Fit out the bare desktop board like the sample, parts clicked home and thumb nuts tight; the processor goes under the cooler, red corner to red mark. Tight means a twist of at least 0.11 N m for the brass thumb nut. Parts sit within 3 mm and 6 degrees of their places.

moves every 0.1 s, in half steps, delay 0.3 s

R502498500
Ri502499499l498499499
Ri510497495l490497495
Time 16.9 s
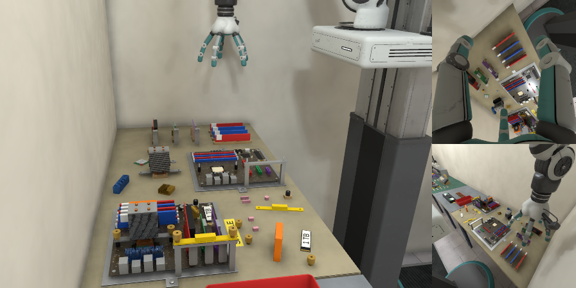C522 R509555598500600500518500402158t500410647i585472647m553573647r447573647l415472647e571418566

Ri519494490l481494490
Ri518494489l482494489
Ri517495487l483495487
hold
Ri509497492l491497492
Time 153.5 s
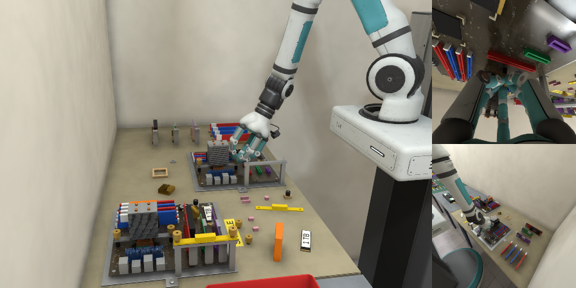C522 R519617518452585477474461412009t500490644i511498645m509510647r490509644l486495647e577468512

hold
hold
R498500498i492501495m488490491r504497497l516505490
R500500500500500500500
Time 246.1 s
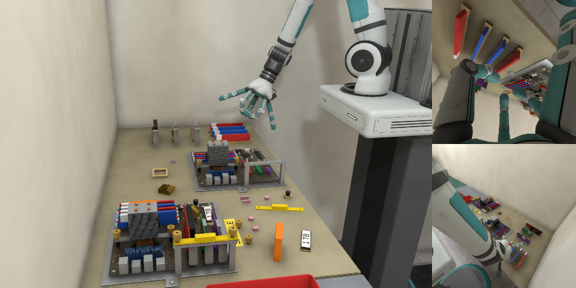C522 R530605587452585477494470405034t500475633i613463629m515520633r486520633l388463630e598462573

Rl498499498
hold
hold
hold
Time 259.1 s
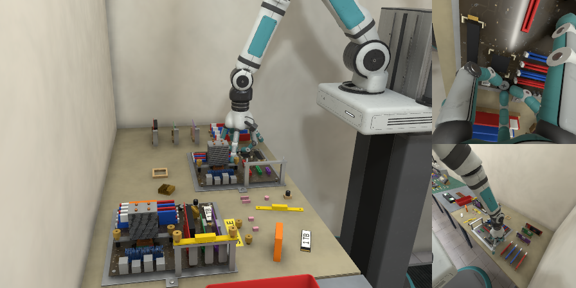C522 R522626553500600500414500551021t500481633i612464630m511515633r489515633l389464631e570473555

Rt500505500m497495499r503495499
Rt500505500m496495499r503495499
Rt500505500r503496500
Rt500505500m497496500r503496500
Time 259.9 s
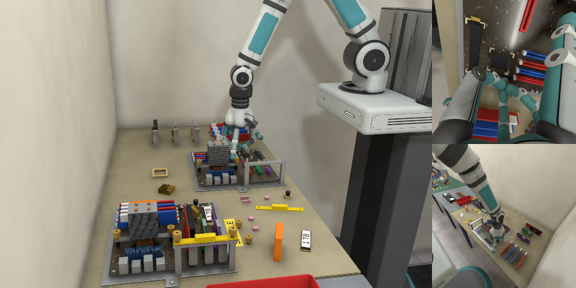C522 R522623553500600500414500551002t500492633i611464631m507507634r493507634l391465633e572472555

R500510500t500504497m496498496r504498496
R500510502i498501501
R502512502t500503499
R502516500i504499497l499500499
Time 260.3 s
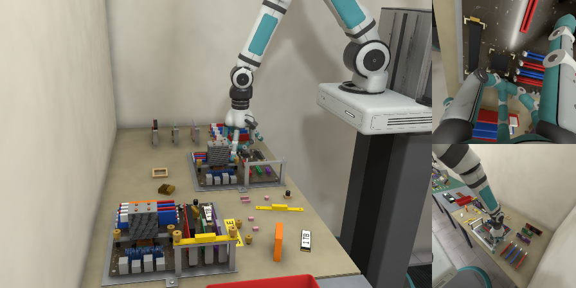C522 R522625553500600500414500551000t500494632i606466636m506505634r494505634l393465635e570473555

R502520500t500506495i505498496m494495496r506495496
R504522500t500515487m489488488r512488488
R504522500500502498500t500522478i501500499m485483480r516483480l504501503
Rt500523478i498501501m484482480r516483480l506502505
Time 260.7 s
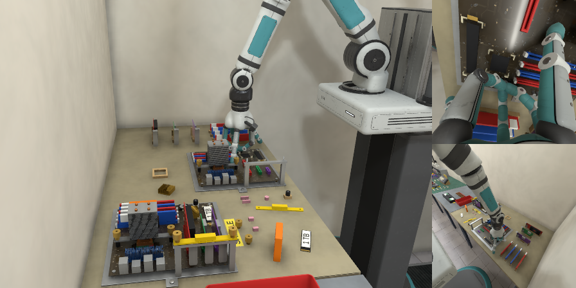C522 R521626553499600500414499551000t500494632i603467638m506504633r493505632l395466636e569473555

R504520500500500498500t500522478i497501502l506502504
Ri497501502l505502503
hold
Rl505502503
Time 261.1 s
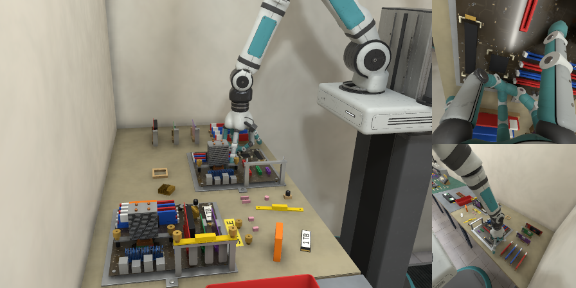C522 R521626553499600500414499552000t500495631i603467638m505504632r494504631l398467638e569474555

Rl506502503
Rl506502503
Rl505501502
Rl504501502
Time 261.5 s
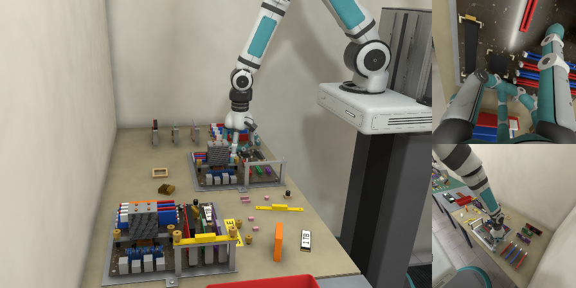C522 R521626553499600499414499551000t500495631i601467639m505504632r494504632l404469642e569474555

Ri499500501
hold
hold
R504488500
R504456496500500500500i501500499m485483480
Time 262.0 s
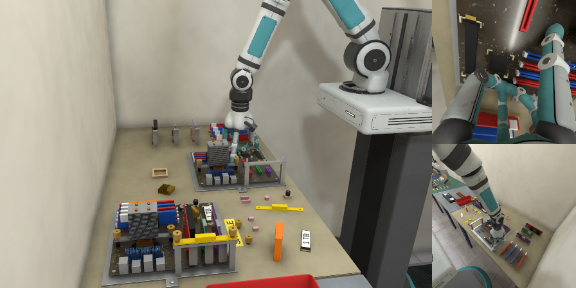C522 R521626553499600499414500551000t500495631i602467639m505504632r494504632l411471645e569473555

R503428482t500513485i502499498m490490486r511490486l494498497
R513416463500498500500t500495496i504498497m500504496r500504496l487496492
R522426437500496500500t500482502i512496490m508515501r492515501l479493486
R527442413500496500500t500482503m508515502r492515502l483494488
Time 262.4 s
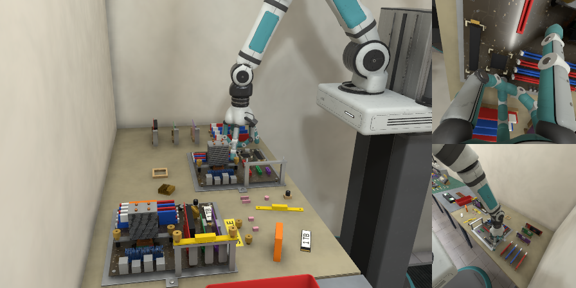C522 R522618551499600499414499552000t500495632i600468640m505504633r494503632l410471645e577469555

R532462397500496500500t500487502i508498493m507511502l489497491
R534476389500494498500t500495500i507498494l496499496
R536488385498494498500i506498494r499502500
R534496383498496500500i504499496
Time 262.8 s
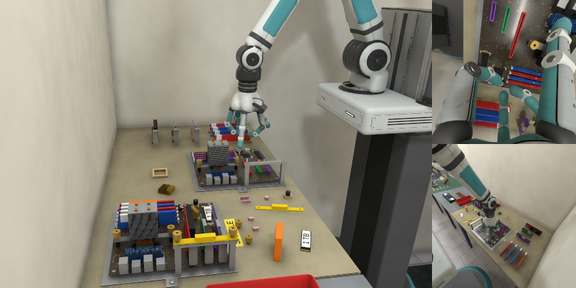C522 R527604533498600500413499549028t500477633i608465634m513517633r487517633l389464631e590462549

R536498383498496500500i503499497l498499498
R536500383498494498500i502499498
R536500383498494498500
R536500385498494498500i504499496l496499496
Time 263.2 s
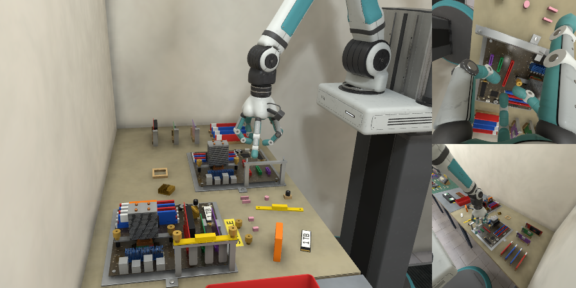C522 R535603507499600500411499546032t500476633i610465632m514519633r486519633l391465633e593463540

R536500385498494500500i503499497
R536500383498494500500i503499497
R536504383498494498500i503499497l498499498
R534510385498496498500
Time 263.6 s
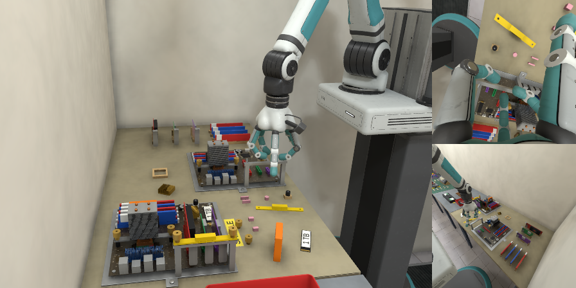C522 R542603480499600500409499541032t500476633i611464631m514519633r486519633l391465633e593466529

R534522389498496500500
R532536397498496500500l496499496
R525552419
R516562445498498500500
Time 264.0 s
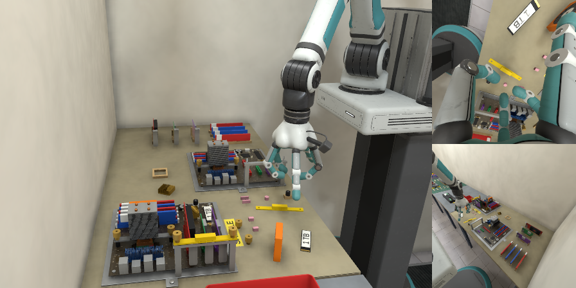C522 R550606454499600501407499538032t500476633i612464630m514519633r486519633l391465633e592473515

R509558474498498500500l498499498
R504548492
R502526502
Rl496499496
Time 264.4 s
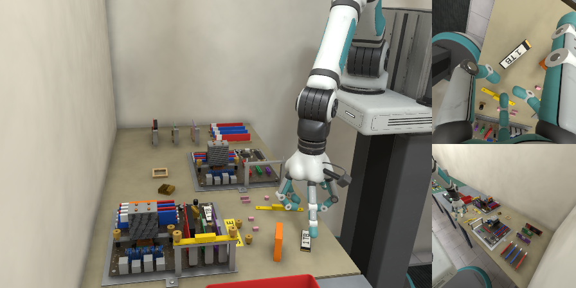C522 R554618441500600501407499536032t500476633i612464630m514519633r486519633l391465633e590483503

hold
R500498502
Rl498499498
hold
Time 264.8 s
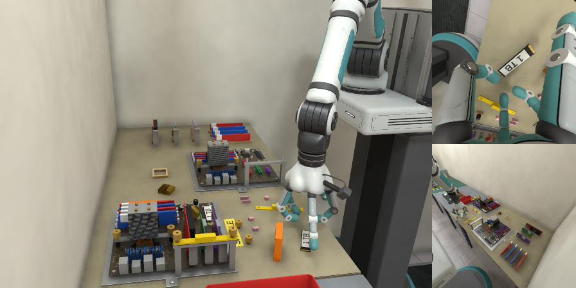C522 R554622441500600500407500536032t500476633i612464630m514519633r486519633l391465633e589484501

hold
Rl496499496
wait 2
Rl498499498
R502498504
hold
Rl496499496
R502498500
R502502490
R501508482l498499498
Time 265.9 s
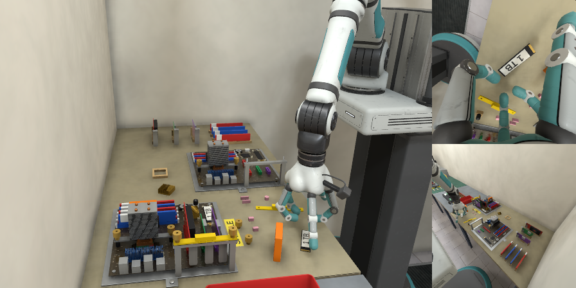C522 R554622441500600500407500536032t500476633i612464630m514519633r486519633l391464633e589484501

R501514480
R501518482
R502520488l496499496
R502520492
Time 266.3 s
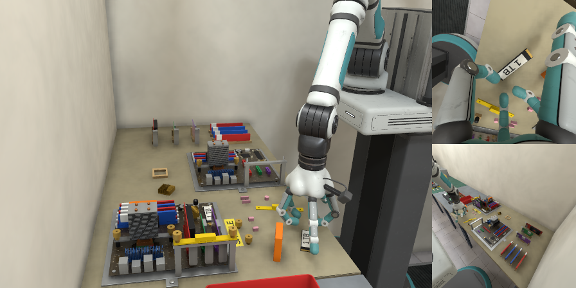C522 R554624437500600500407500536032t500476633i612464630m514519633r486519633l391464633e588487499

R502518498
R502512502l498499498
R500506502
Rt500502500i501500499m499499500r501499500l496499496
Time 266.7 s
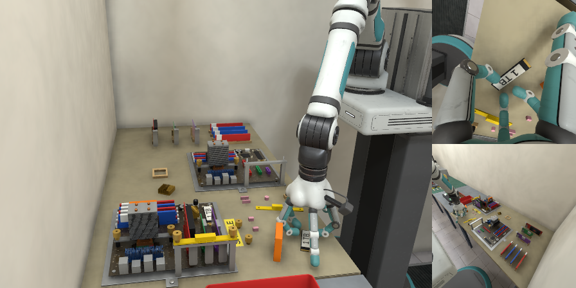C522 R554629435500600500407500536032t500476633i612464630m514519633r486519633l391465633e587491496

Rt500505500m497496500r503496500l496499496
Rt500505500
Rt500505500i502499498m497496500r503496500
Rt500505500m497496500r503496500
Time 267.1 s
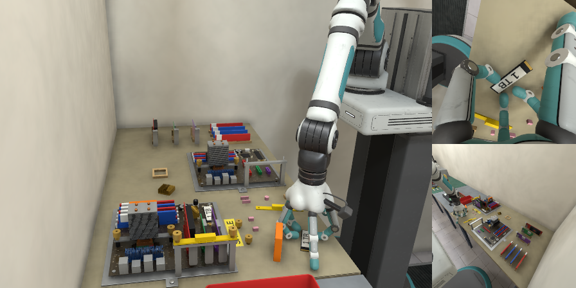C522 R554630435500600500407500536028t500478633i611464631m513518633r487518633l391465633e587492495

Rt500503500m498498500r502498500
Rt500502498i501500499m499498498r501498498l497499497
R502500502t500503496i497501503m498497496r502496496l501500500
Ri494502505l503501503
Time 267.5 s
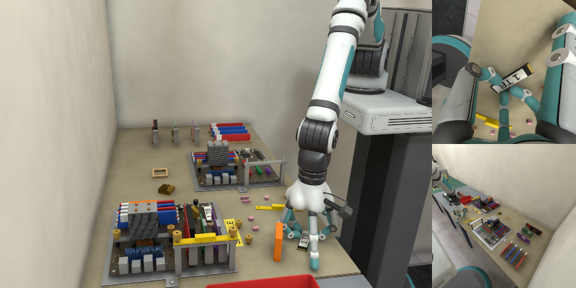C522 R554629435500600500407500536021t500482634i612464630m511515634r489515634l391465633e587491496

Ri494502505r501497498l504501503
Rt500504498i495502504m499498499l503501502
Ri494502505
Ri494502505l505502503
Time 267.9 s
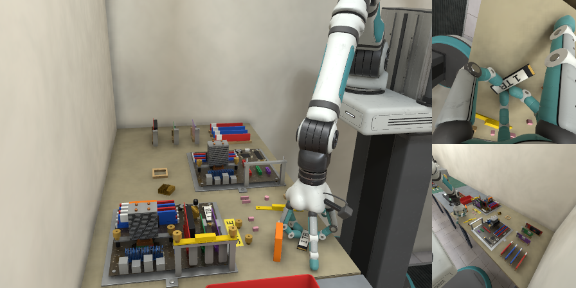C522 R554630435500600500407500536019t500482632i607465634m510514632r490514632l395466636e587491495

Rm499497499l506502504
Ri496501503l506502504
R502496504l505502503
R500476504
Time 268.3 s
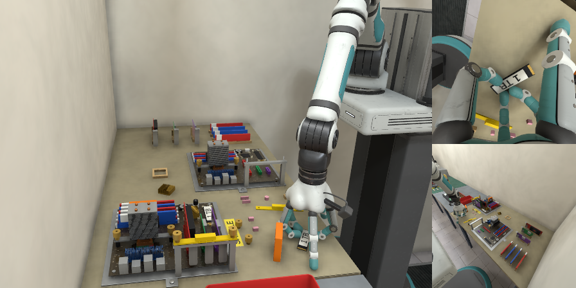C522 R554629435500600499407500536019t500482633i605466636m510515632r490514632l400468639e587491496

R500450502
R498420508500500500500m499497498r500497499l503501501
R499400520
R495400538
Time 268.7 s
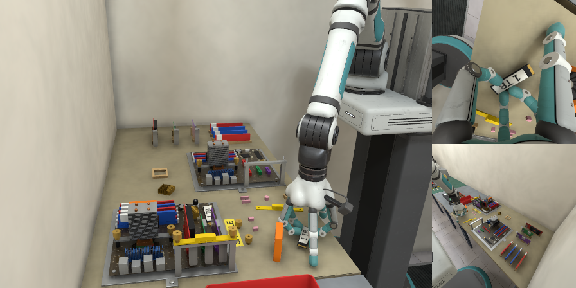C522 R553624435500600500407500536019t500482633i601467639m510514632r490514632l405469642e588488498

R494416556
R489444578
R488468597
R484486611500498500500
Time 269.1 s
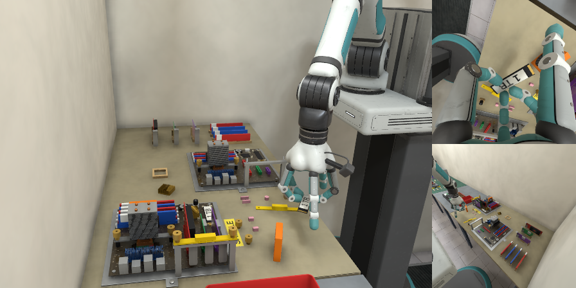C522 R552604443500600499407500536019t500482633i601467639m510514632r490514632l407470643e593475510

R483494621502494500500
R483498625502488500500
R483498625502484500500
R483500625502482500500
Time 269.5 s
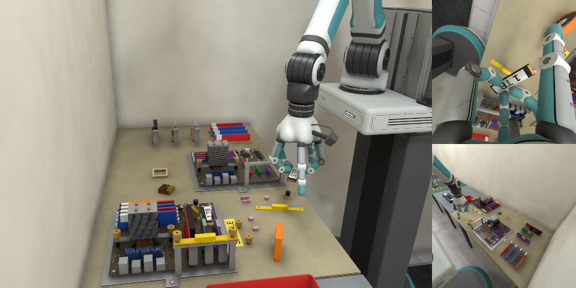C522 R549600466500600499406500534019t500482633i601467639m510514632r490514633l407470643e595467525

R483500625500482500500
R483498625502480500500
R483498625502478502500
R483498625502476502500
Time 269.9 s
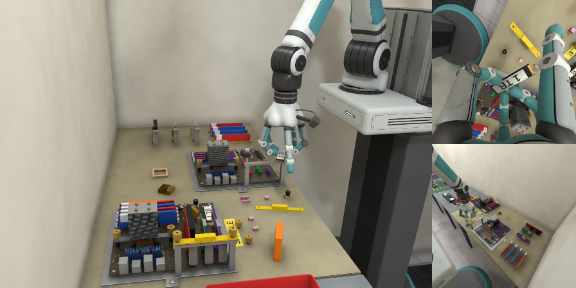C522 R545600494500600499402501522019t500482633i601467639m510514632r490514633l407470643e598462538

R483500625502476500500t500504497m500497498r499497499
R481502623502478500500
R481508619502480500500
R486526603502482500500
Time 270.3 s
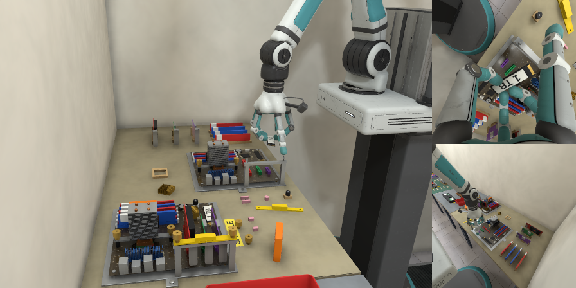C522 R541600521500600499400500504019t500482633i601467639m510514632r490514632l407470643e601459548

R489546582502486502500
R490572556502488502500
R493588536502488500500
R495578518502492500500
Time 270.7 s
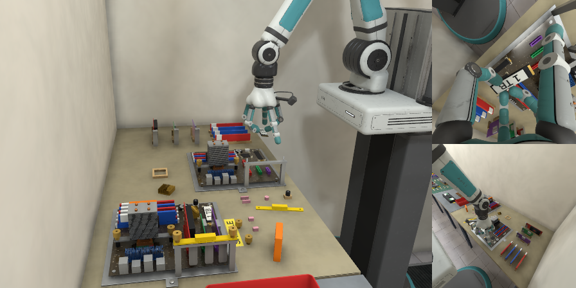C522 R538606543500600499400500491019t500482633i601467639m510514632r490514632l407470643e596460553

R498556506
R502528502
hold
hold
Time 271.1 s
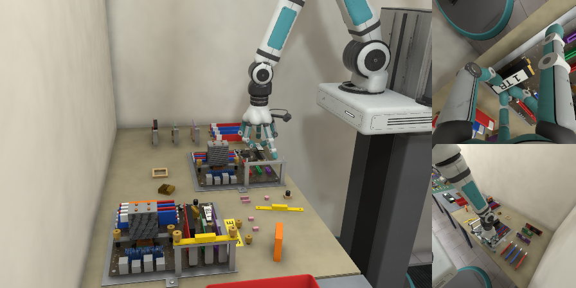C522 R537622548501600500401501485019t500482633i601467640m510514632r490514632l407470643e579467553

hold
R500498500500498500500
hold
hold
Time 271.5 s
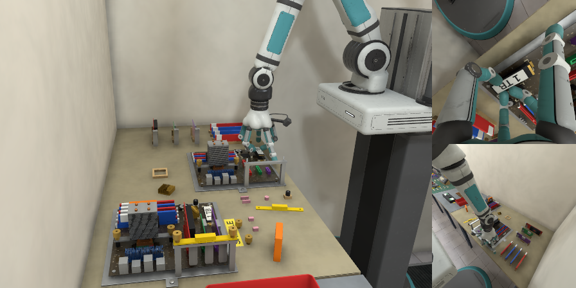C522 R537623548500600500401500485019t500482633i601467640m510514632r490514632l407470643e578468553

R502500500500498500500
R504502500500496500500
R502504500
R502508500
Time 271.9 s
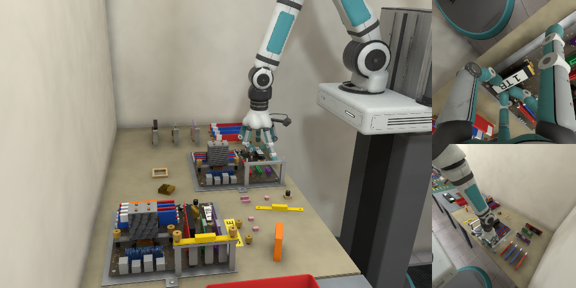C522 R537623548501600500401501483019t500482633i601467640m510514632r490514632l407470643e578468553

R502510502
R502508502
hold
hold
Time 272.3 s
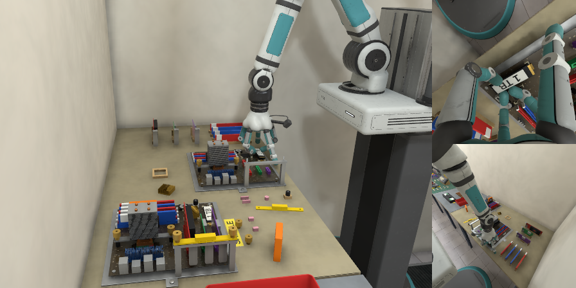C522 R537625548501600500402501482019t500482633i601467640m510514632r490514632l407470643e576469552

hold
Rt500502498m500498499r499499499
Rt500500499i501500500m500499500r501500500
Rt500499500m500501500r500501500
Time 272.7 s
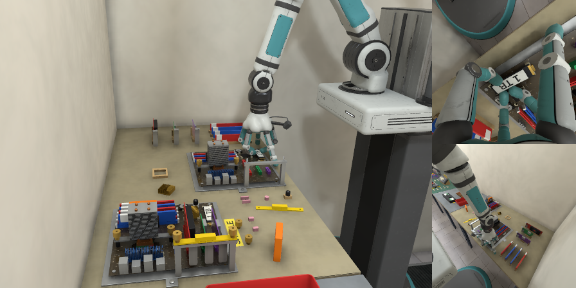C522 R537626548501600500402501482019t500482633i601467640m510514632r490514633l407470643e576469552

Rm501501500r499501500
Rt500498500i500499500m501502500r498501500
Ri500499500r498502500
Rt500498500i499500501m502502500
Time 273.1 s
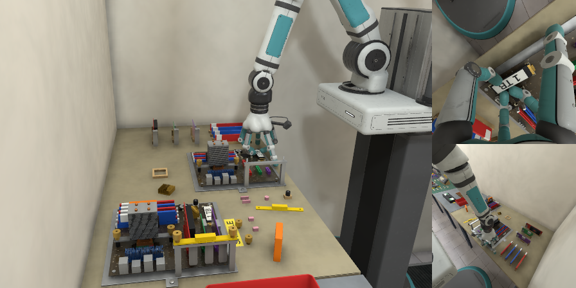C522 R537626548501600500402501482020t500481633i601468639m510515632r490515632l407470643e576469552

Ri503499498r499502500l493498496
R502494502i506499495l489496493
R502484502i505499496l488496493
R504482494i504499497l491497493
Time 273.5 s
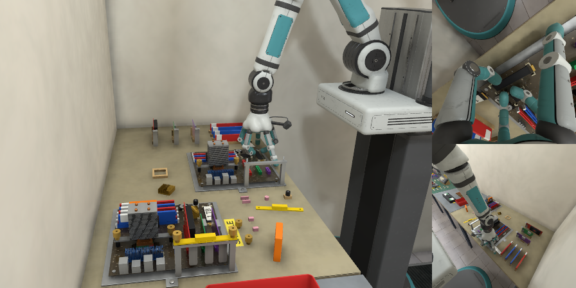C522 R537626548501600500402501482025t500479633i601467639m512517632r488517632l406470642e576469552

R509490478500500502500i510497491l492497493
R509496476i509497492l493498494
Rl496499497
Ri506498494l498499498
